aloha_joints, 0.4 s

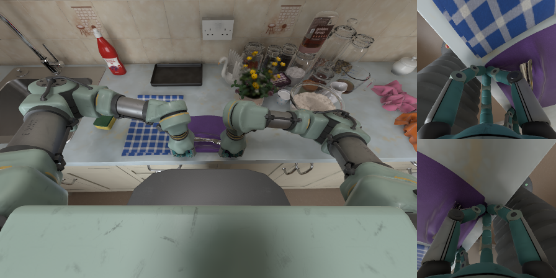R joints 58 27 -79 126 110 -129 -41, 347 -83 925, 1 0 -100, -100 0 -1, 7, tips 0 -11 147, 8 5 147, -11 7 147. L joints 75 29 -100 127 -143 102 68, 347 92 925, 0 0 -100, 100 0 0, 2, tips 0 8 146, 8 -5 147, -8 -5 147. Torso joints 464. Base. Head 0 60. Camera 91 0 1483, 50 0 -87, 0 -100 0
[1.315, 0.509, -1.743, 2.214, -2.487, 1.776, 1.189, 0.01, 0.000, 0.008, 0.146, 0.008, -0.005, 0.147, -0.008, -0.005, 0.147, 1.009, 0.478, -1.372, 2.201, 1.916, -2.245, -0.717, 0.05, 0.000, -0.011, 0.147, 0.008, 0.005, 0.147, -0.011, 0.007, 0.147, 0.464, 0.000, 0.000, 0.000, 0.002, 1.048]

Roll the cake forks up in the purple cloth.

[1.312, 0.510, -1.745, 2.207, -2.488, 1.771, 1.184, 0.00, 0.000, 0.004, 0.146, 0.002, -0.001, 0.147, -0.004, -0.002, 0.147, 1.003, 0.478, -1.371, 2.194, 1.913, -2.245, -0.725, 0.01, 0.000, -0.012, 0.146, 0.001, 0.000, 0.147, -0.012, 0.006, 0.147, 0.464, 0.000, 0.000, 0.000, 0.003, 1.048]
